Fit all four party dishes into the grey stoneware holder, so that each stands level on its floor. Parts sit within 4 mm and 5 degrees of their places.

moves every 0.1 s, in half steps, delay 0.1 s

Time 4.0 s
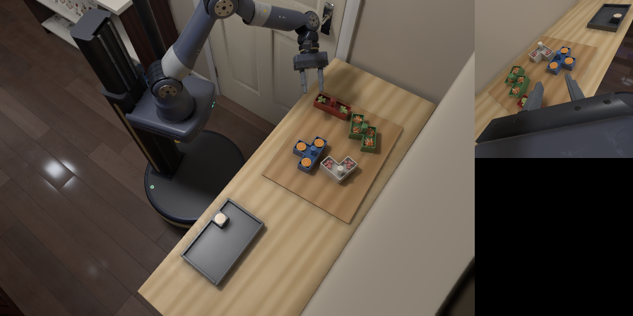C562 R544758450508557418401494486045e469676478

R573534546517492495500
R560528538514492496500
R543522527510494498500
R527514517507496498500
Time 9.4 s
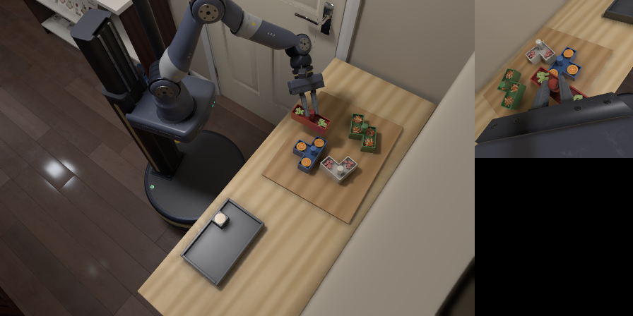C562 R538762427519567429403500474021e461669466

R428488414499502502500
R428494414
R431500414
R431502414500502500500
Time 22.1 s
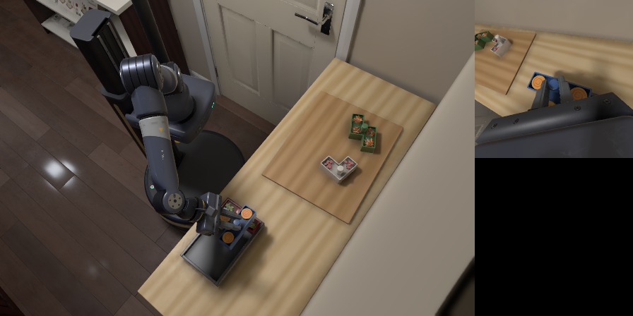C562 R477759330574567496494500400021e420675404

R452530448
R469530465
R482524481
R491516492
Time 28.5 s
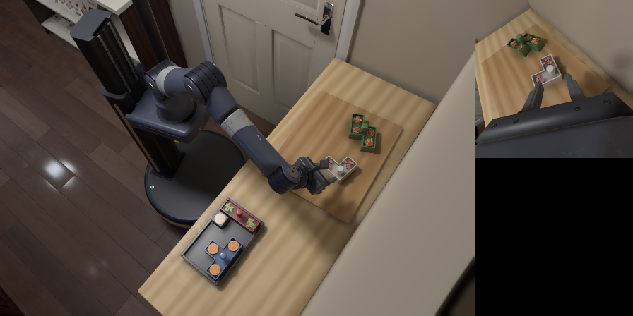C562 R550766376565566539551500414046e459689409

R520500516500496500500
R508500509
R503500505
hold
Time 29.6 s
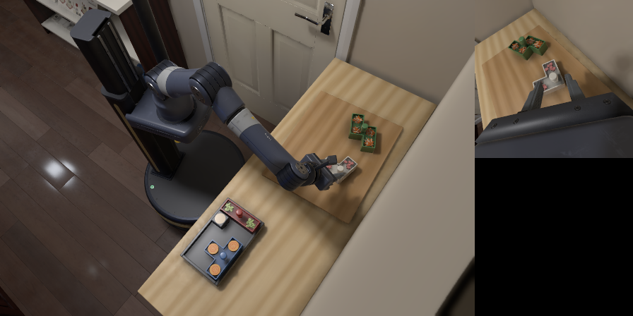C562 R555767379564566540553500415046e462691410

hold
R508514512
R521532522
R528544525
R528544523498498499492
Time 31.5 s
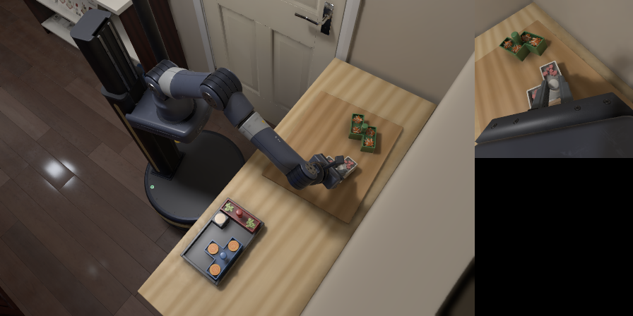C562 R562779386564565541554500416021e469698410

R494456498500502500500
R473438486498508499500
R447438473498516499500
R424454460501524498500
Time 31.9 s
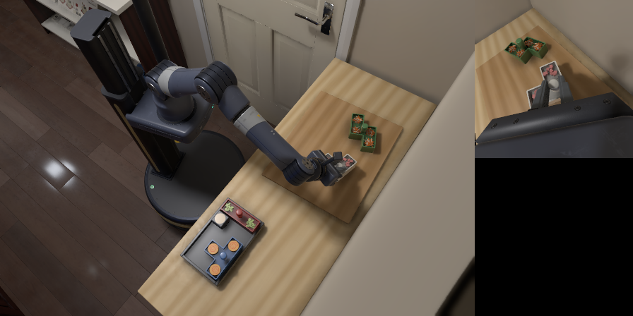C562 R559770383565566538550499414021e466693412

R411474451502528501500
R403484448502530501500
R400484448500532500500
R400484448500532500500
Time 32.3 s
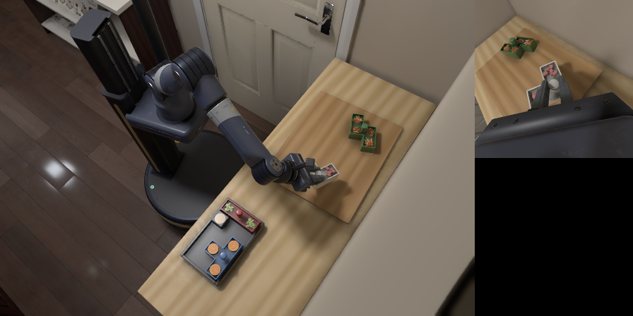C562 R539764372572565523530500405021e452680413

R404484451500530500500
R402486450500532500500
R400486448500532500500
R399486450500532500500
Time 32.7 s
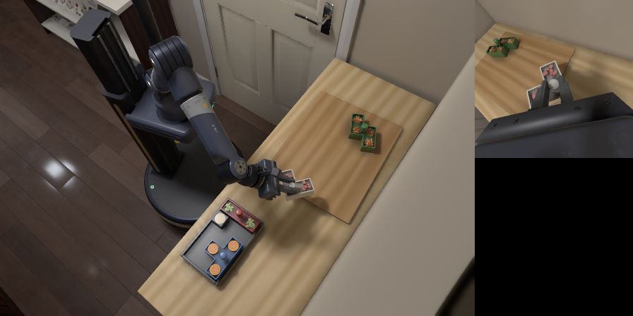C562 R518761361576565504506500400021e439672416

R400486448500532500500
R400486448500532500500
R400488448500532500500
R398492449500532500500
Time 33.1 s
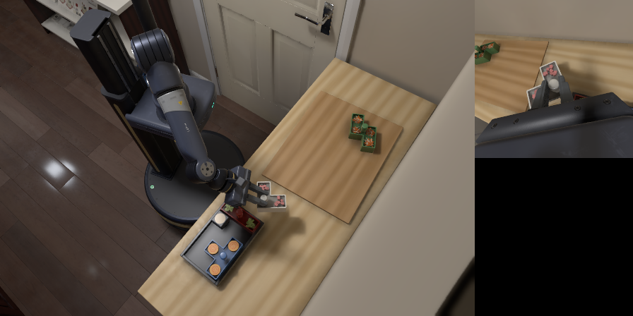C562 R496759349574565486482500402021e429667419

R398496449500534500500
R398498449500534500500
R398498449500534500500
R398500449500534500500
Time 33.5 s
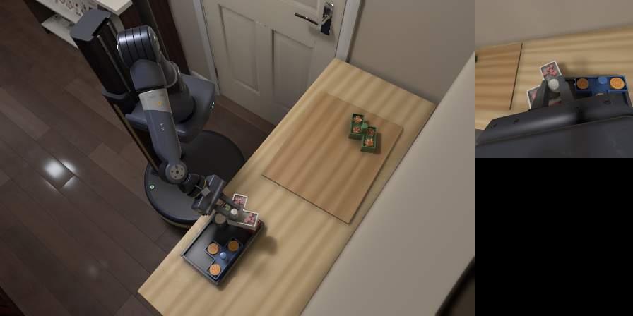C562 R473758338568565468457500410021e420664420

R400500448498532499500
R400506448498532499500
R408514452500530500500
R426522461500524500500
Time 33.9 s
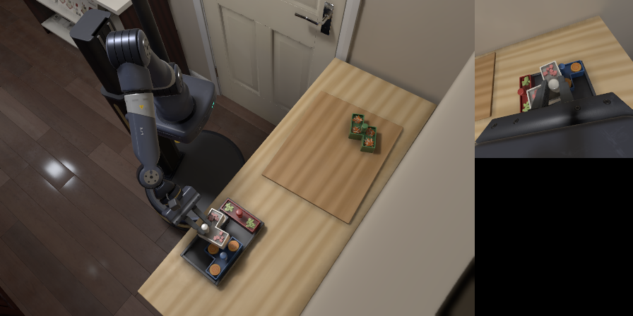C562 R451760327559565452437500422021e413664419

R446526472500516500500
R468524485500510500500
R483516492500506500500
R494510498
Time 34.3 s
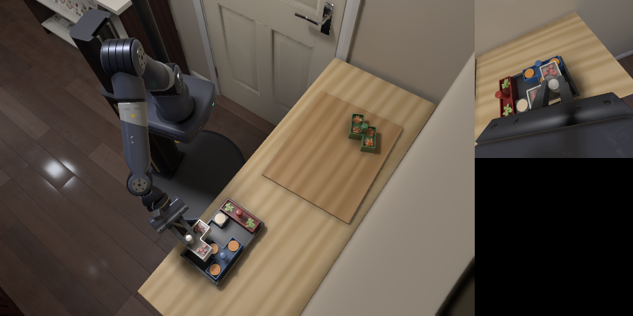C562 R441765321553565446428500430021e410667414

R497504500
R499500502
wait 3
R502498501
R503498503
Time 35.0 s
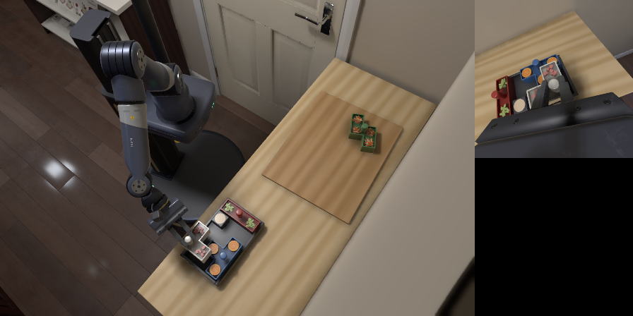C562 R440766321553565446428500430021e410668413

hold
hold
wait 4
R500494487
R500494474
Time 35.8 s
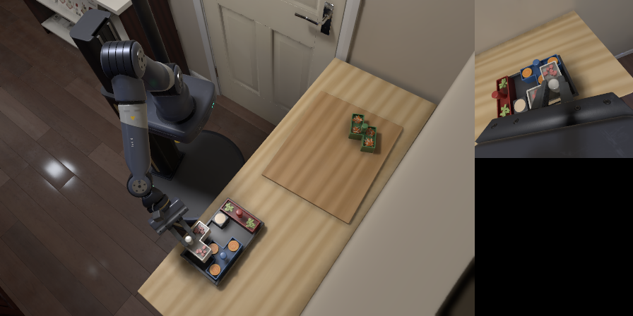C562 R441766320553565446428500430021e410668413

R499504479
R499514489
R498516496498502499500
R500514500
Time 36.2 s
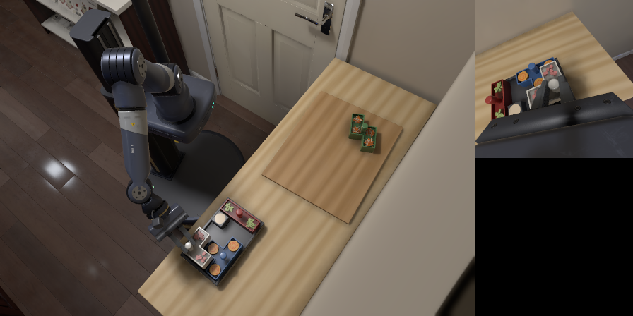C562 R440768316553565446428500430021e410670410

R500518503
R500524503
R499526502
R500526500
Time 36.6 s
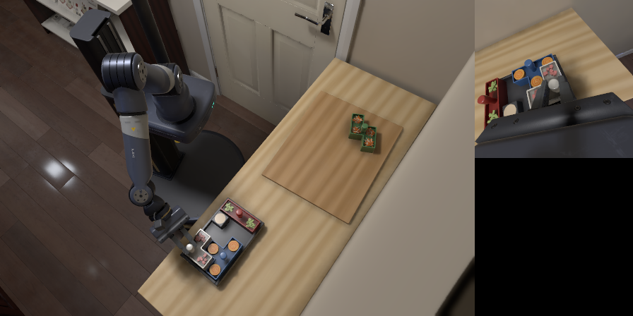C562 R440773316553565445428500431021e410672407

R500520500
R500514500
R499510502
R499506502
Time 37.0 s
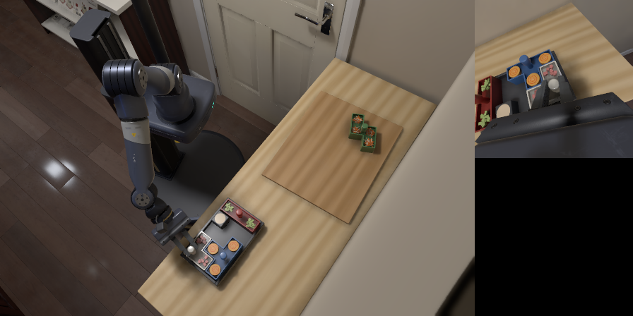C562 R440778316552565445428500431021e410674404

hold
hold
R500502503502500501519
hold
hold
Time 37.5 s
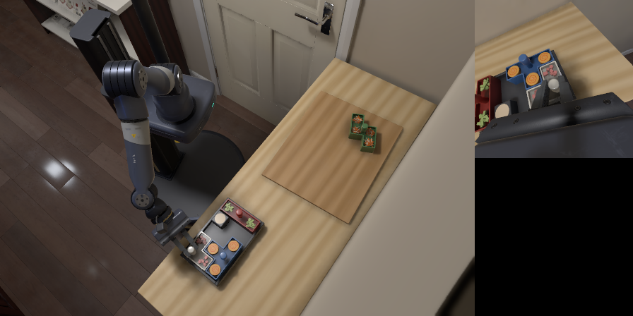C562 R440779316552565445428500431024e410675403

hold
hold
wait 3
R500480500500500500506
R502456501
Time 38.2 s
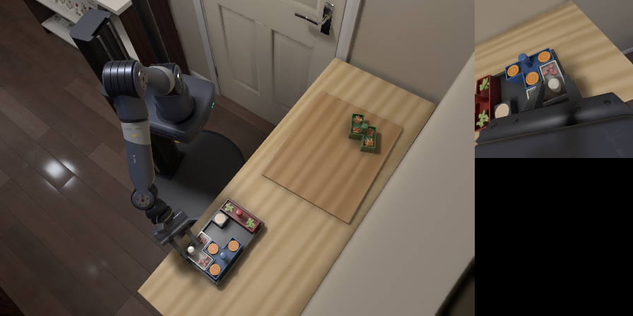C562 R440779316552566446428500431040e410675403

R505430507498498499500
R514422514
R542442537502492501500
R572472558507486503500
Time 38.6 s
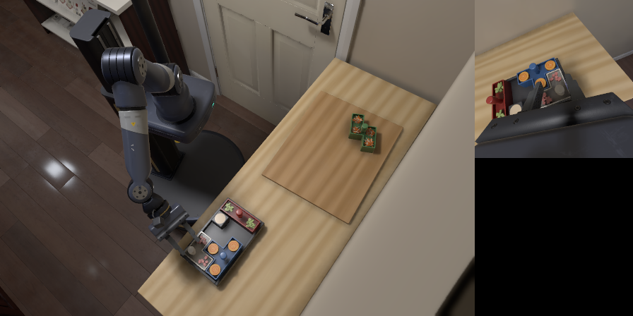C562 R442766317553565446428500430046e410669411

R585490566509484505500
R587494567506484505500
R587496567505482504500
R585496566505482504500
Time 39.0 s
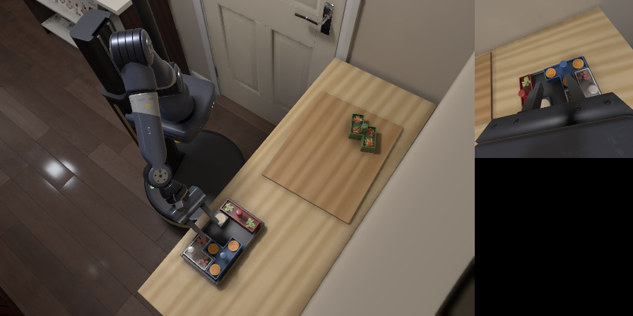C562 R461762332557570456438502422046e418663421

R585496566503482503500
R587498567502482501500
R585498566500482500500
R587498564499482502500
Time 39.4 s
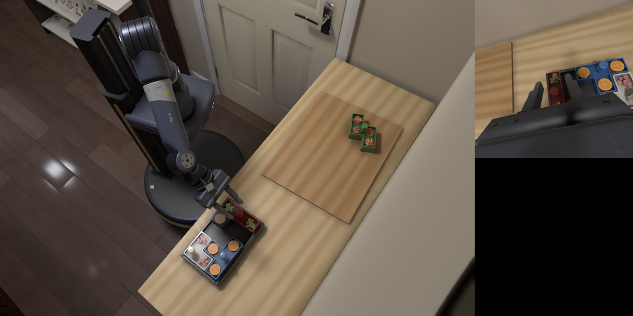C562 R478761345560572465447502415046e422662426

R587498564500482500500
R585498566498482499500
R585498566498482499500
R585498566500480497500
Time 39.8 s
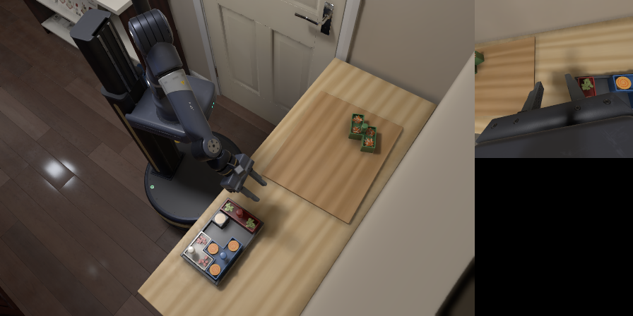C562 R497761359564572472459501409046e428661430

R585500563500480497500
R587500564500482497500
R585502566500482497500
R585502566500482497500
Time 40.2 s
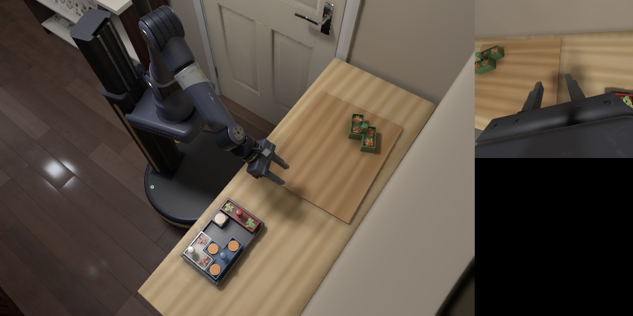C562 R516761373568571481472501404046e435662433

R584502565498482496500
R583504566500480497500
R585504566500480497500
R584504565500482497500
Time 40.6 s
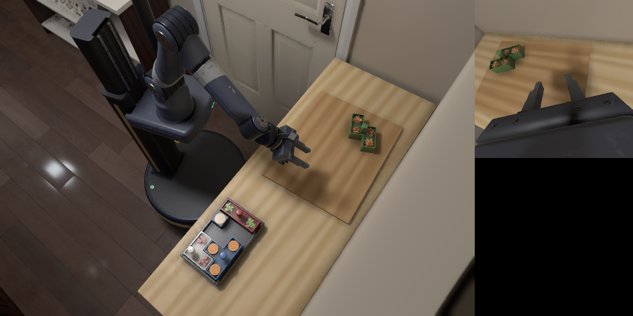C562 R535762388571570490486500401046e444665434

R584504565501482496500
R583504566501482496500
R583506566501482496500
R582506564499482494500
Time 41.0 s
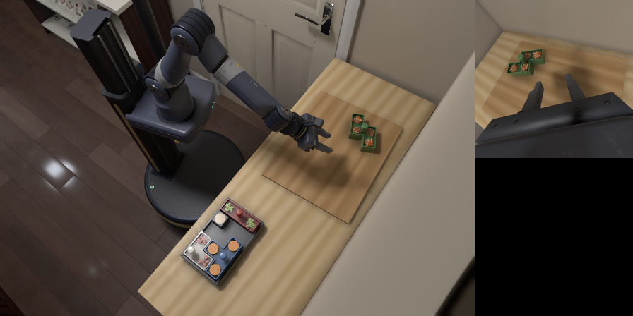C562 R554764403573568500500501400046e454669436

R581506562499484494500
R575506560500486497500
R559504548500488497500
R545502536500490497500
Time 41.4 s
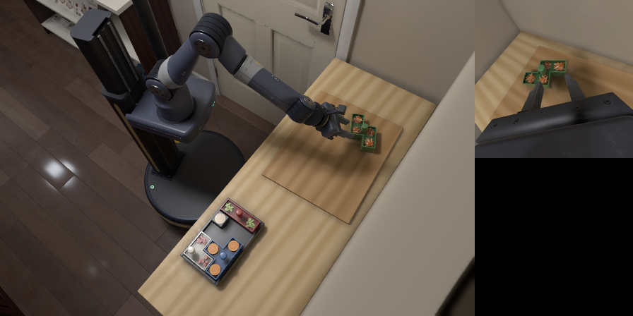C562 R574766418574566510513500401046e467677439

R530500524500492497500
R516500515
R507498508501498498500
R502500504
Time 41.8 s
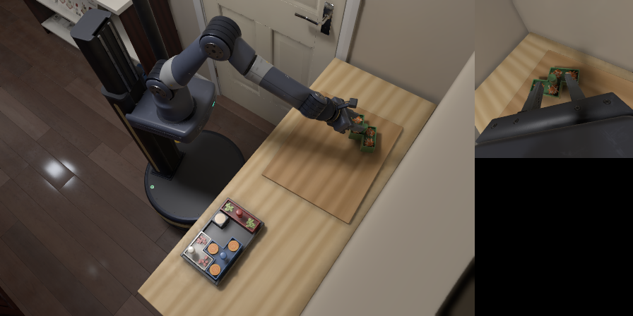C562 R580767423574566513518500402046e470679440

hold
R498498499
hold
hold
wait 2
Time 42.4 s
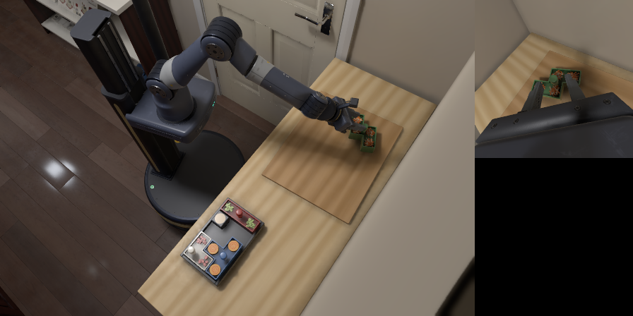C562 R580767423574565514518500402046e470680439

R496498499
hold
R496496499
hold
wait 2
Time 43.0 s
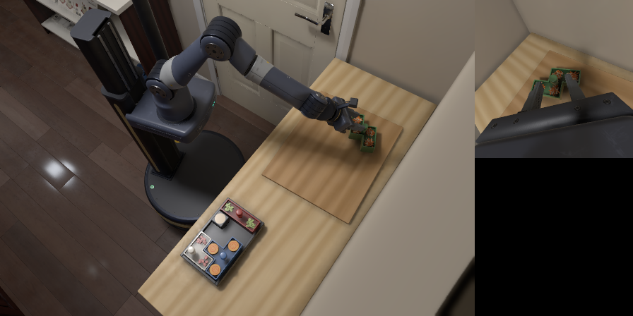C562 R580767423575565514518500402046e470680439

R509518505
R520536511
R530546514
R531544512500500500492
R525534507
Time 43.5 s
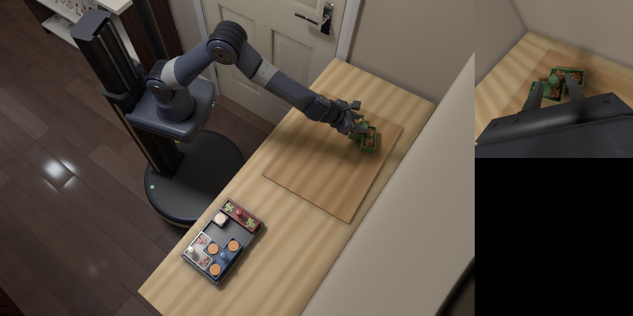C562 R585775425574565514518500402046e477687439

R514520501
R506508502
hold
hold
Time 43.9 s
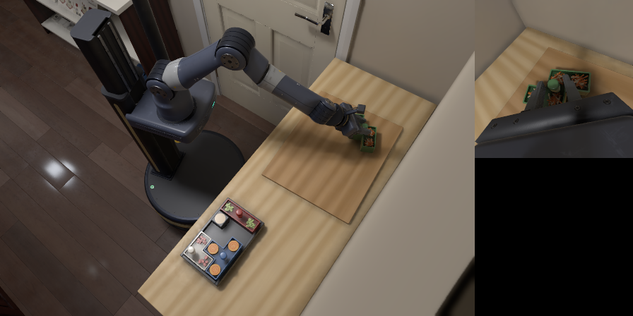C562 R588779426574566514518500402038e479690439

R498498499500500500462
hold
hold
hold
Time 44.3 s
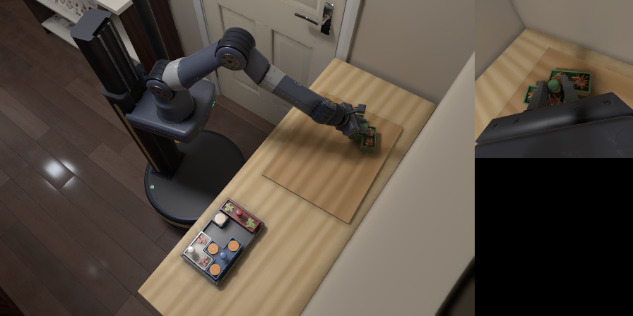C562 R589779426574566514518500402027e479690439

hold
hold
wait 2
R496476499
R493452497
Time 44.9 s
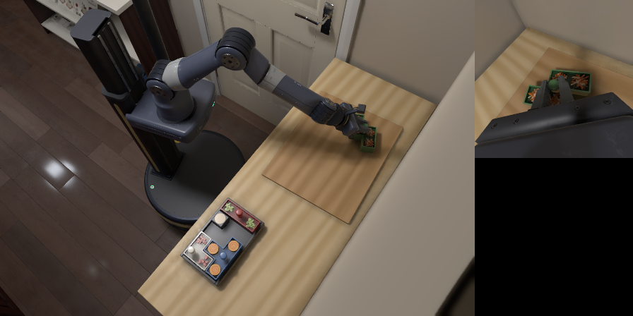C562 R588779426574566514518500402021e479690439

R478430485500506497500
R456426472500514497500
R426444451500524497500
R406472435500532500500
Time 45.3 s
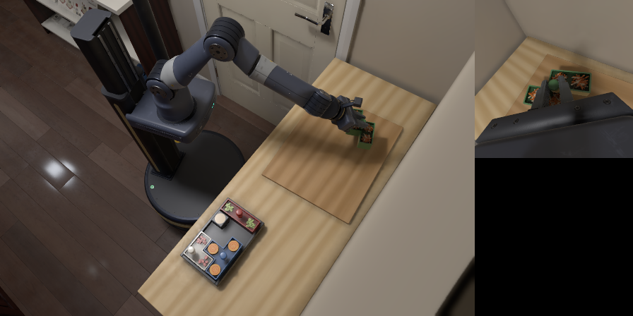C562 R582765422576565508511500401021e472681440

R397488427500536500500
R392490426500538500500
R394490428500538500500
R394490428500538500500
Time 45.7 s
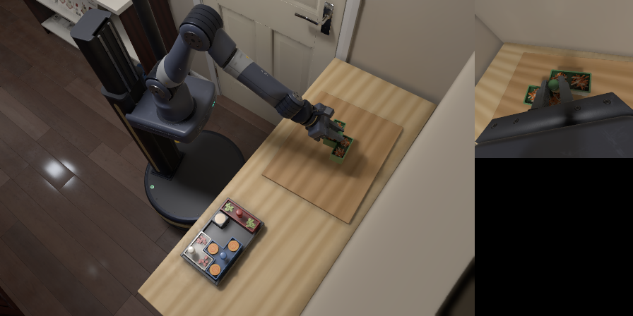C562 R560763406575565487483500401021e458670440

R395492426500538500500
R396492425501542498500
R398490423501546498500
R398490423498548499500
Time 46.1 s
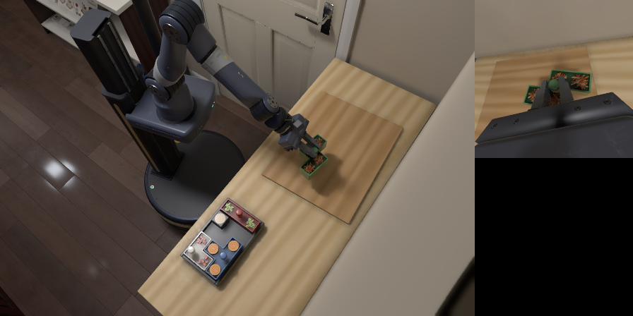C562 R537761390568565466455501411021e446663441

R399490421498550499500
R401490418500554500500
R403486417502556501500
R404488418502556501500
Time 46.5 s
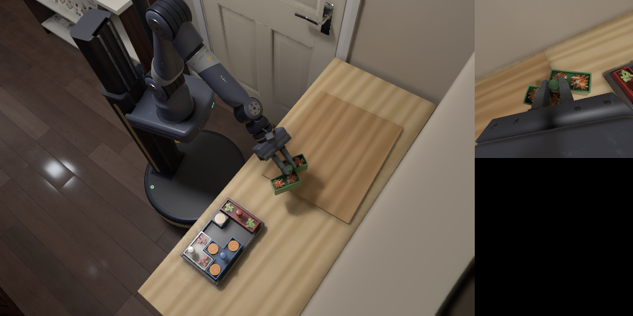C562 R516759372550565443424501434021e438660442

R405486416500556500500
R407486418500556500500
R409490419500554500500
R408494416500552500500
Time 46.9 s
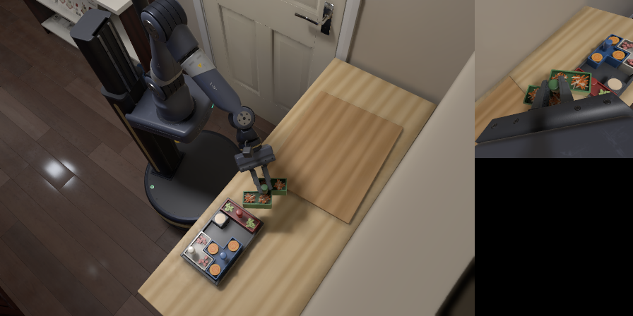C562 R496756355523565428405500470021e436660440

R408494416500552500500
R409496419500550500500
R414502426497546500500
R423510433497542500500
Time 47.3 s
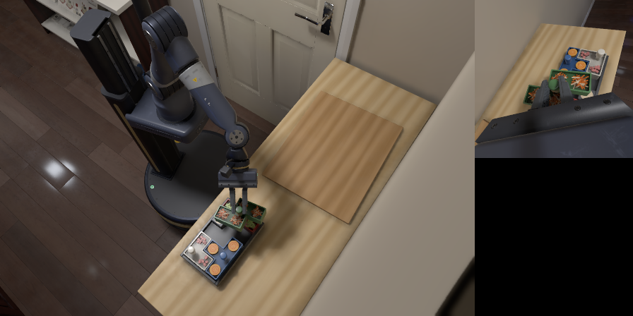C562 R476756337495566425400500507021e436662432

R451528456500528500500
R479542478500512500500
R495536493
R498524499
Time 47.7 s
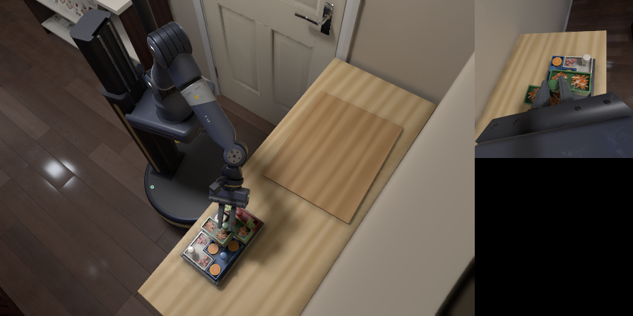C562 R467763329482566427403500524021e439667423

R499512502
R499506502
hold
hold
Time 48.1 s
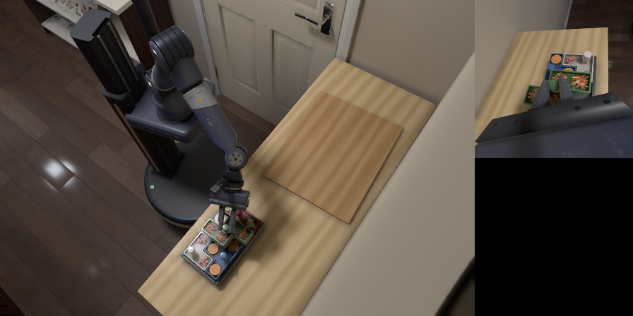C562 R467766329482566427403500524021e440669421

hold
hold
hold
R500498503
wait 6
R493496512
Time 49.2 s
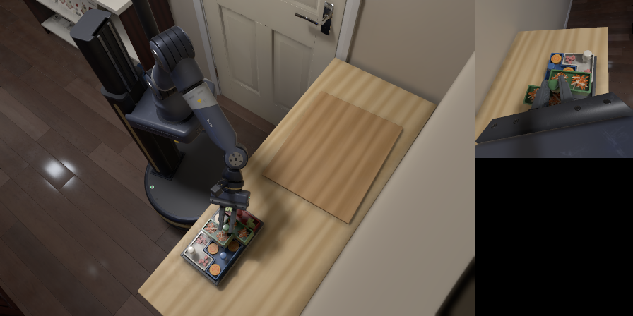C562 R467767329482566427403500524021e441669421

R487496520
R489504517
R494512508
R497516503
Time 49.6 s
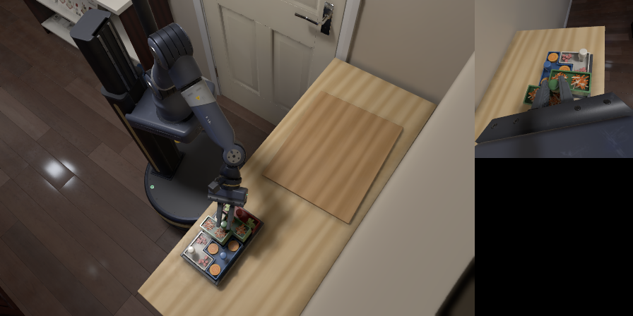C562 R465768332482566427403500524021e440668423

R499514502
R499518502
R499524502
R499528502
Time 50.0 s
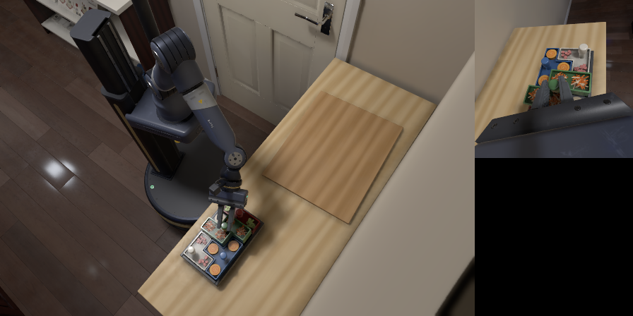C562 R465772332482566427403500524021e441669421

R499526502
R499520502
R499514502
R499510502
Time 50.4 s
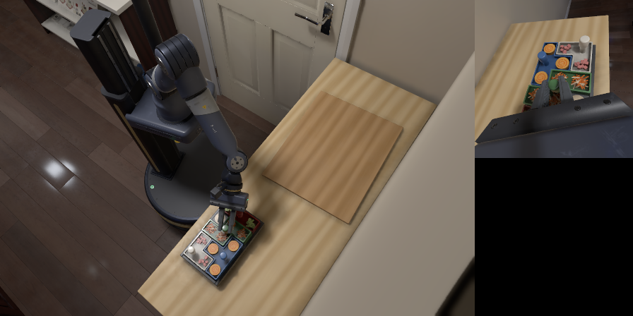C562 R465777332482565427403500524021e443672418

R499506502
R499502502
hold
hold
R499502502498500499519
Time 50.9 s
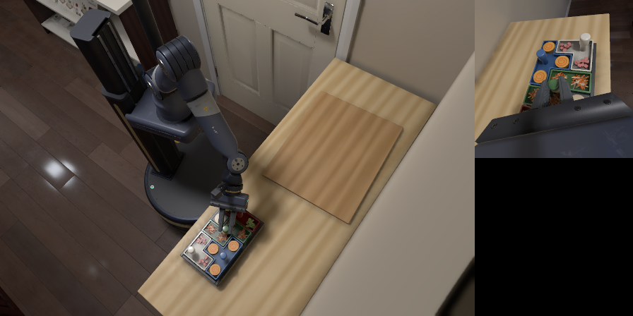C562 R465779332481565427403499524021e444673417

hold
R499500502
hold
hold
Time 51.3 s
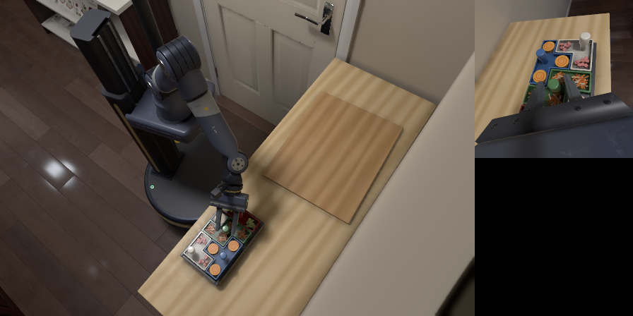C562 R465779332482565426403500524040e444673417

hold
R500490503
R501472508
R503452518
R507436533
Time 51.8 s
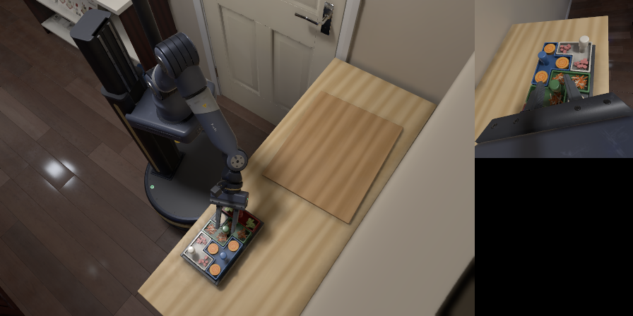C562 R465775333482565426403500524040e443672418

R510428549
R512430561
R514440562
R513450554
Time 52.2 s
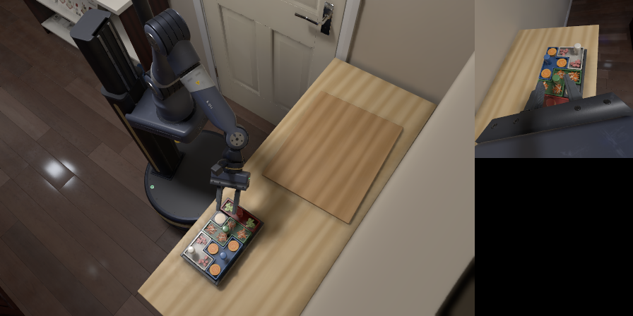C562 R468760344482565426403500524040e438663431

R509462540
R504476527
R502486514
hold
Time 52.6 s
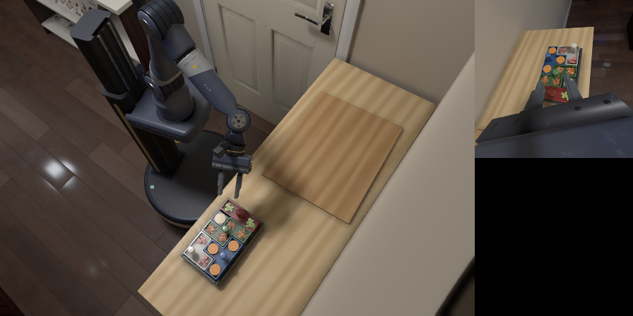C562 R470753352482565426403500524040e434659440

R500498500
hold
hold
hold
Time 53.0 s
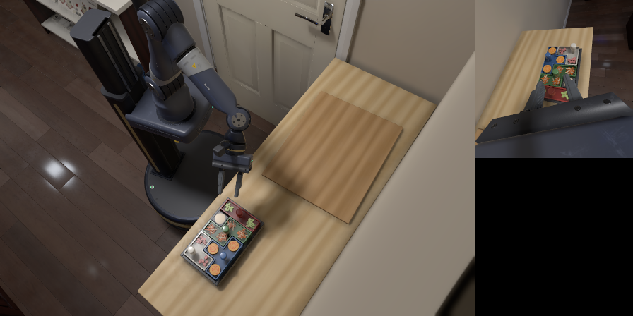C562 R470753352482565426403500524040e433659440

hold
hold
hold
hold
